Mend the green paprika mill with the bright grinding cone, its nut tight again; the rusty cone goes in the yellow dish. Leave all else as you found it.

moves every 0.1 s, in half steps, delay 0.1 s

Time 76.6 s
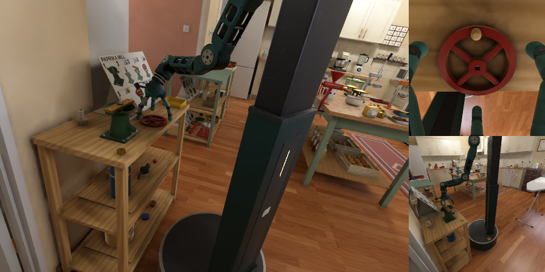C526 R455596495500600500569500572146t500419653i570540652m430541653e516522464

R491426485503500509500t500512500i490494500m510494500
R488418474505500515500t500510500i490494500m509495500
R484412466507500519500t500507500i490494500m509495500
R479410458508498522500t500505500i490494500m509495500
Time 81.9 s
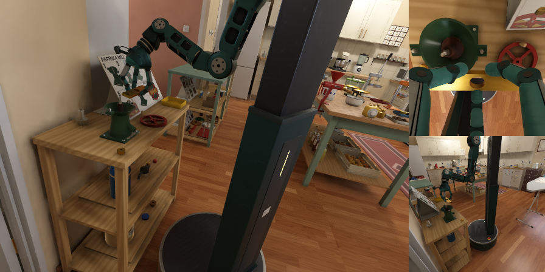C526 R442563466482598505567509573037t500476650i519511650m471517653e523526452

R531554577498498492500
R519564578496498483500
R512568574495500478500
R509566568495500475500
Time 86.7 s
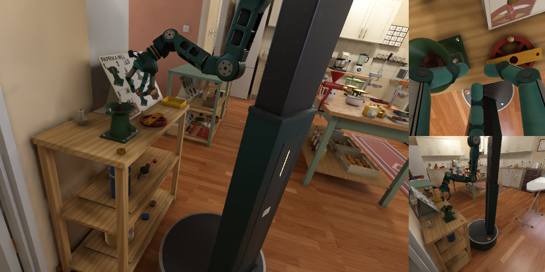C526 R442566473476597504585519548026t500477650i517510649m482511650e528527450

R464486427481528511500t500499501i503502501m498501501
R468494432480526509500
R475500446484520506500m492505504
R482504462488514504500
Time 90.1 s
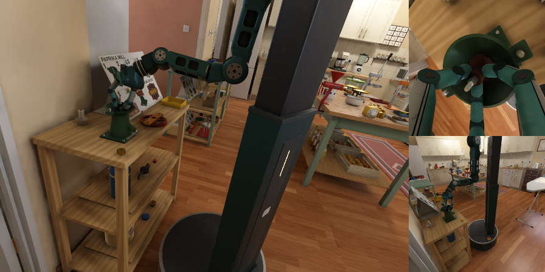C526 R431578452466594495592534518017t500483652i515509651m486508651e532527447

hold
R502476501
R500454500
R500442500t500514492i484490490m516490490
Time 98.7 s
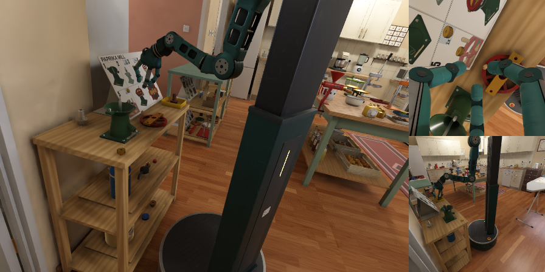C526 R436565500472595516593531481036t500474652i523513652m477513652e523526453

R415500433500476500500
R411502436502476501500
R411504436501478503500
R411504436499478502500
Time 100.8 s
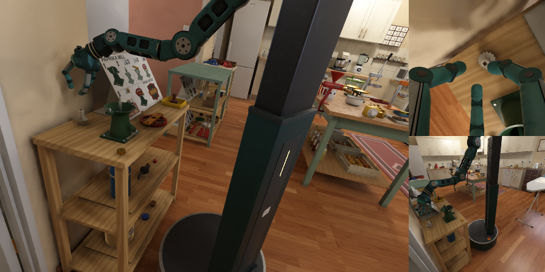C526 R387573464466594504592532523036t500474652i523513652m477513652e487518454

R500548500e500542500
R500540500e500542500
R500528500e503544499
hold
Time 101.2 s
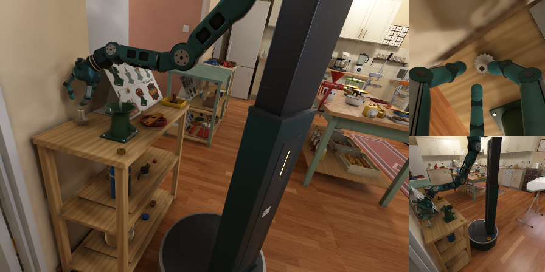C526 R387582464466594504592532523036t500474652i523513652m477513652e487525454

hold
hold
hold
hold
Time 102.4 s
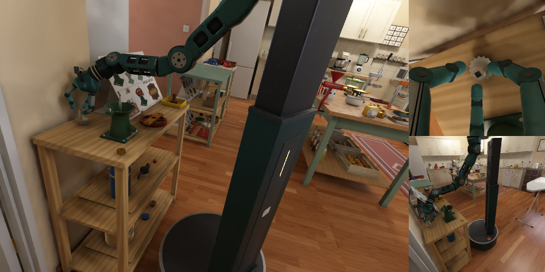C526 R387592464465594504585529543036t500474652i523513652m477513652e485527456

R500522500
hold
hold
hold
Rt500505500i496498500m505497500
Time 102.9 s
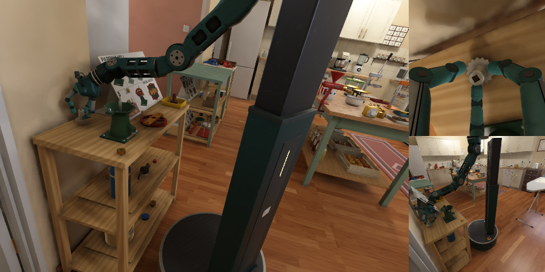C526 R387595464465594504585530543036t500474652i523513652m477513652e483525457

Rt500510500i491495500m509495500
Rt500511500i490494500m509495500
Rt500505498i493496497m507496497
Rt500510495i486492492m515491492
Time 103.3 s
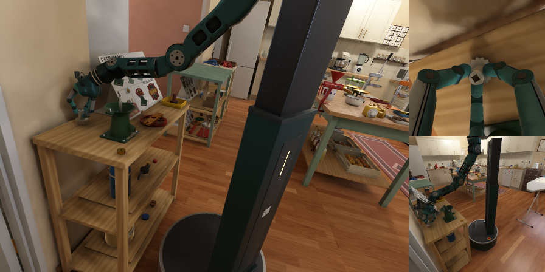C526 R387595464465594504585530543020t500482653i516509653m484509653e483525457

Rt500514492i482490488m519489488
Ri483490490
R500498500i483490490
R500498500500500500500i482490489
Rt500514493m518489489
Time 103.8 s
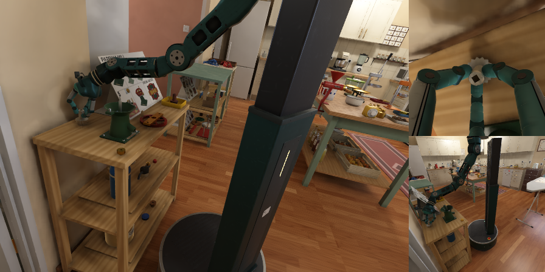C526 R387596464466594504585529543017t500483651i515509651m486508651e483525457

Ri481489489
Rt500515493m519489488
Rt500515492i481488488m520488487
R500496500
Rt500516492i480488487m521488487
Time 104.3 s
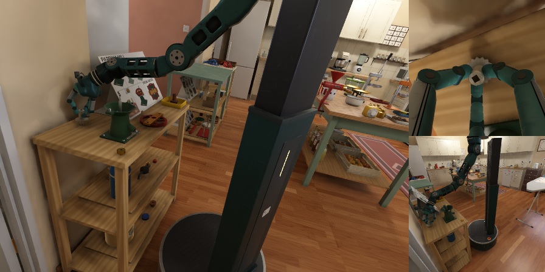C526 R387595464466594504585529543017t500483651i515509651m486508651e483525457

Ri479488486m521487486
Rt500516491i479487486
Rt500517491i478487486m522487485
Ri478487485m523487485
R500488500i477486484m523486484e500490500
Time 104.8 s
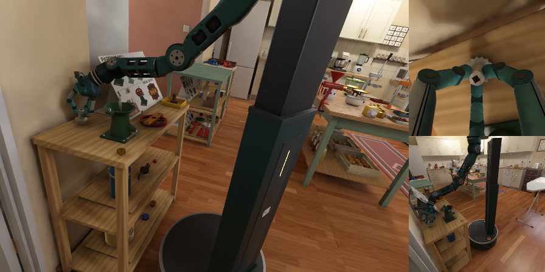C526 R387595464466594504585529543017t500484651i515508651m486508651e483525457

R500472500t500518490e500474500
R500454500e500462500
R503444499e506460499
R503444499e506460499
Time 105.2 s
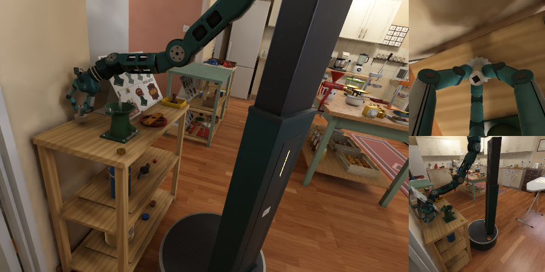C526 R387590464466594504585529543016t500484651i515508651m486508651e483520457

R500448500e503460499
R500458500e500460500
R500468500e497458501
Re494468501
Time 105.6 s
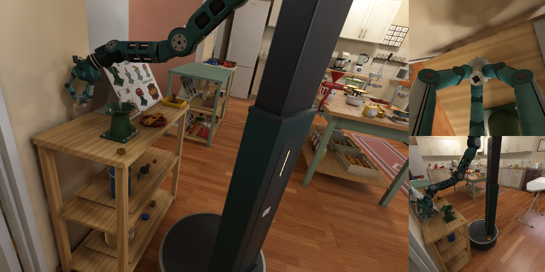C526 R387579464466594504585529543016t500484651i515508651m486508651e484509457

hold
hold
hold
hold
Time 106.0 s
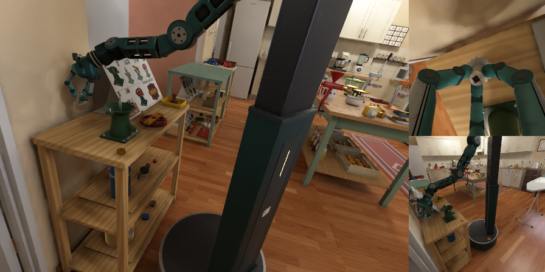C526 R387578464466594504585529543016t500484651i515508651m486508651e483508457

R520480494499502502500
R543462489497506501500
R563448483497508501500
R571438482496510502500
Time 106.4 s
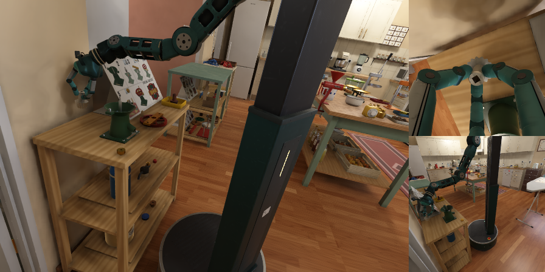C526 R391574462466594504586530541016t500484651i515508651m486508651e490513455

R582436479496512500500
R586434477497514498500
R589438476499514494500
R592446476500516493500
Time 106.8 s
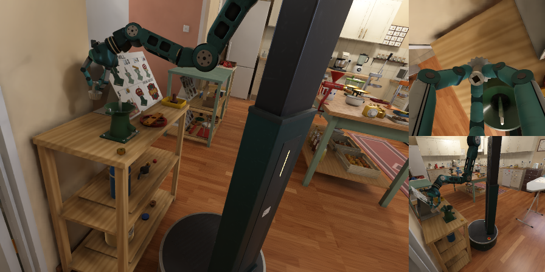C526 R408561458465594504589531533016t500484651i515508651m486508651e508522451

R589454476501516491500
R582464476502514489500
R559486483501510491500
R533510490502506494500
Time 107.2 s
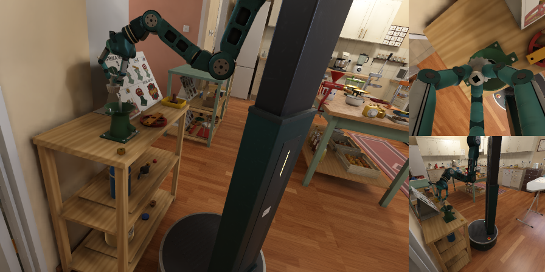C526 R426551453471595508594526523016t500484651i515508651m486508651e521526447

R512516496
hold
hold
hold
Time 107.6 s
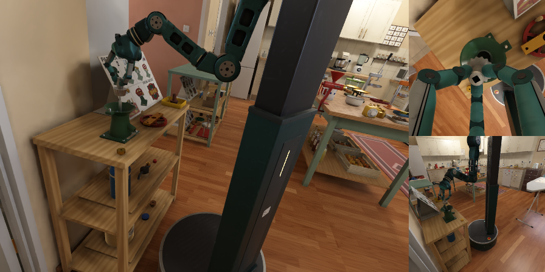C526 R431553452474596510595524521016t500484651i515508651m486508651e524526447

hold
R502498501
R502500501
R500504500
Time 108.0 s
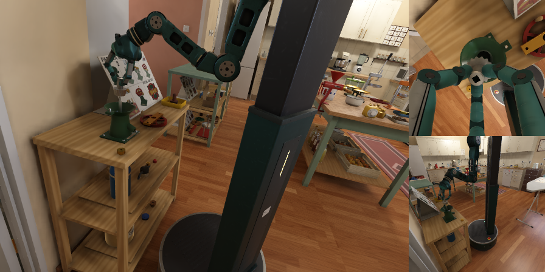C526 R431553452474596510595524521016t500484651i515508651m486508651e524526447

R500506500500502500500
R502508501
R502508501
R503508499
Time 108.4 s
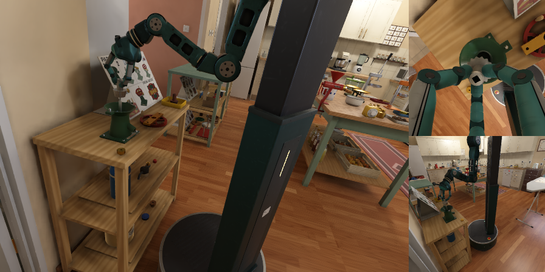C526 R431555452474596510595524520016t500484651i515508651m486508651e525526447

R501508498
R500508500
R500508500
R502508501i477485484m523486484
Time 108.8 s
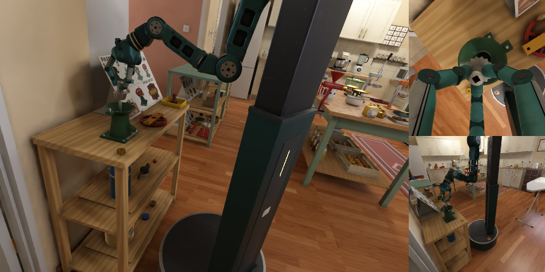C526 R431557452474596510595524520016t500484651i515508651m486508651e525526446

R500508500i477485484
R500508500i477485484
R501508498i477485484
R503508499i477485484
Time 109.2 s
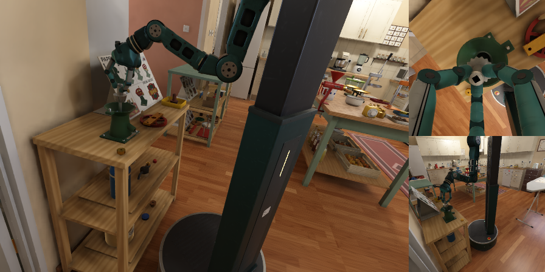C526 R431559452474596510595524520016t500484651i515508651m486508651e526526446

R502508501i477485484
R500508500i477485484
R500506500i477485484
Ri477485484
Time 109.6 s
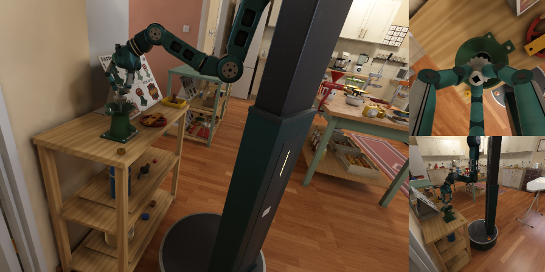C526 R431562452474596510595524520016t500484651i515508651m486508651e527527446

Ri477485484
Ri477485484
Rt500517491i477485484
Ri477485484
Ri477485484
R503498499i477485484
Ri477485484
Ri477485484m523486484
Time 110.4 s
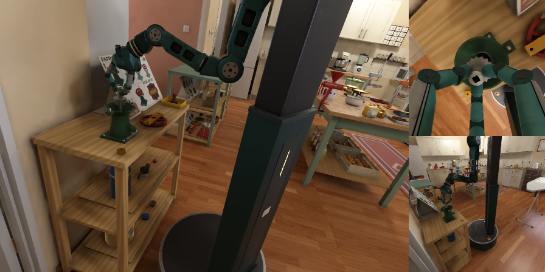C526 R431562452474596510595524520016t500484651i515508651m486508651e527527446

Ri477485484
R502498501i477485484
Ri477485484
R502510501i477485484
R502526501i477485484
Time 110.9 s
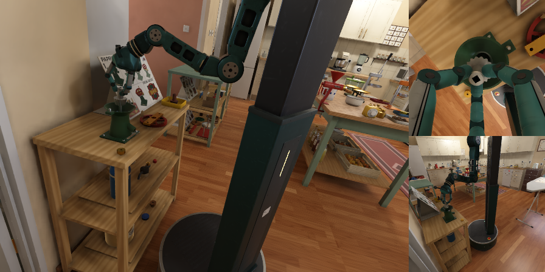C526 R431562452474596510595524520016t500484651i515508651m486508651e527527446

R502536501i477485484
R502538501i477485484m523486484
R503540499i478485484
R502540501i478485484m523486484
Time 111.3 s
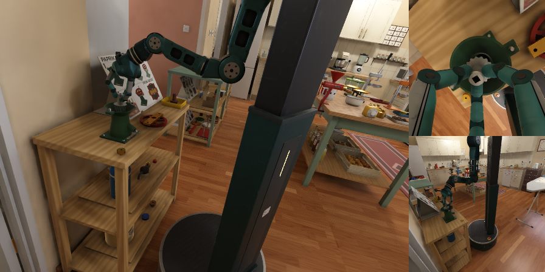C526 R431570452474596510595524520016t500484651i515508651m486508651e529527446

R502532501i478485484
R502520501i478485484
R503514499i478485484m523486484
R502512501i478485484m523486484
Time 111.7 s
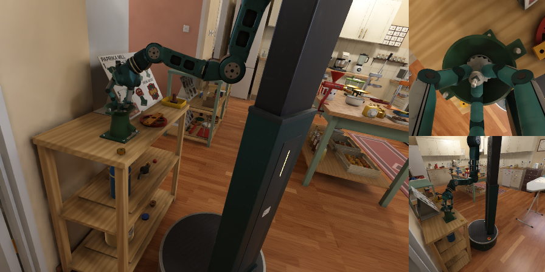C526 R431577452474596510595524520016t500484651i515508651m486508651e529527446

R502508501i478485484m523486484
Ri478485484m523486484
Ri478485484
R502502501501500498500i478485485
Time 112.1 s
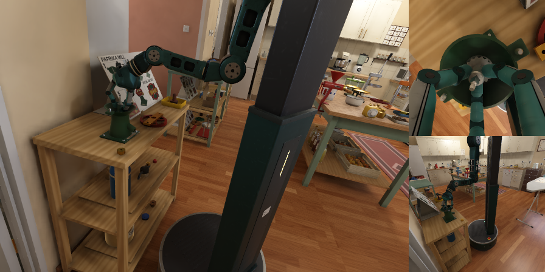C526 R431578452474596510595524520016t500484651i514508651m486508651e529527446

Ri478485485
Ri478485485
R500498500i478485485
Ri478485485
Ri478485484m523486484
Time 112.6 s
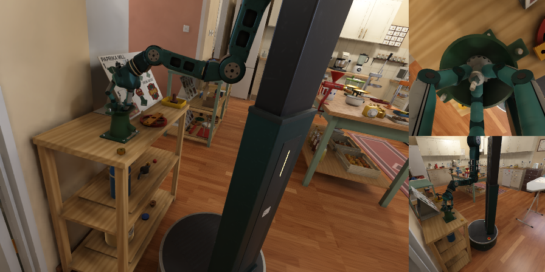C526 R431578452475596510595523520016t500484651i515508651m486508651e528527446

Ri478485484m523486484
Ri478484484m523486484
Ri478484484m523486484
Ri478484484m523486484
Ri478484484m523486484
Ri478484484m523486484
R502500501t500510495i487491492m513492492
R502502501t500501500i499499500m501499500
Rt500499500i501500500m499500500
R502504501t500499500i501501500m499501500
Rt500498499i501501499m499501499
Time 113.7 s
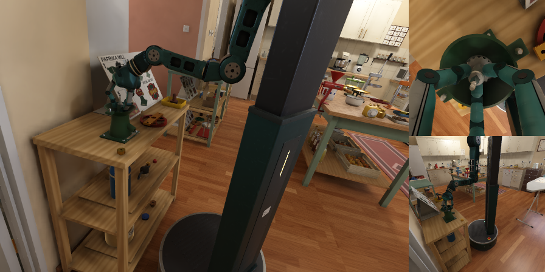C526 R431578452474596510595523520020t500481652i516509652m484509652e529527446

Ri502501500m498501500
Rt500497500i503502500m496502500
Rt500497500m497502500
Rm497502500
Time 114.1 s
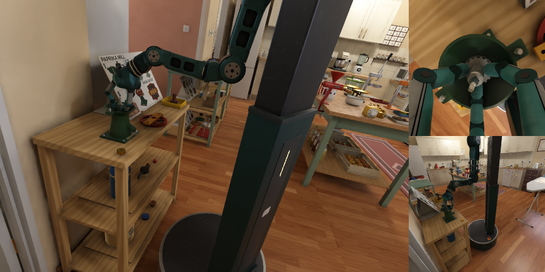C526 R431579452475596510595523520026t500479651i518511651m482510651e529527446

Rt500498501i502501501m498501501
Rm498501501
R500488500m497501501
R500466500
R500446500
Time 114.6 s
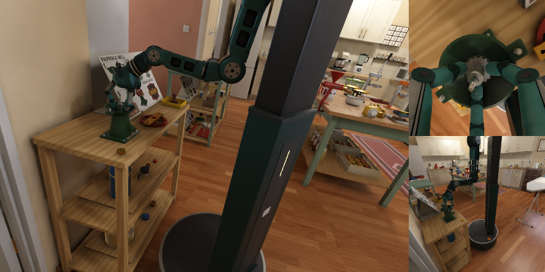C526 R431577452474596510595523520031t500476652i520512652m479512652e529527446

R500436500t500499500i501501500
R506440509500496500500
R517458530503486499500
R530482553506478499500t500495500i505503500m496502500
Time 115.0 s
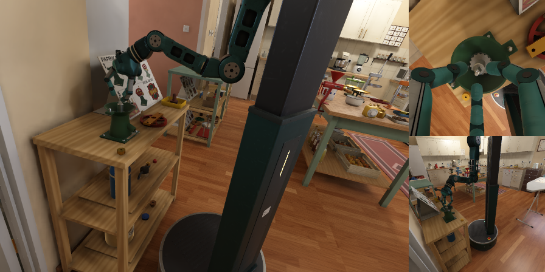C526 R432565453474596510595524521033t500475652i521512652m478512652e528527446

R541504574506470499500t500492500i507504500m493504500
R548522585508466498500
R549542586511464498500
R545556581512466496500
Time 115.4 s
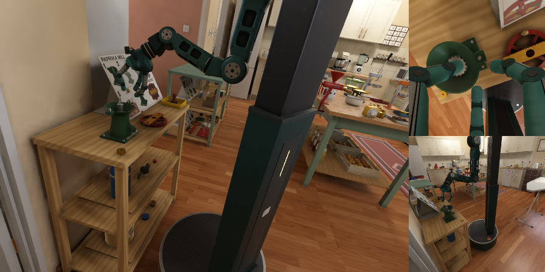C526 R441566469473596509587521544047t500468652i527516652m472516652e533527448

R541568576513468494500
R539574573515470495500t500495500i505503500m495503500
R537576569516472494500t500492500i507504500m493504500
R533570559513476494500
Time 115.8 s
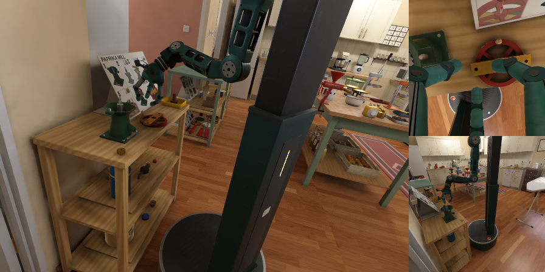C526 R450581486473596512575513565054t500465652i530517652m469518652e531527451

R526554545510482495500
R518536528508488495500
R507516512
hold
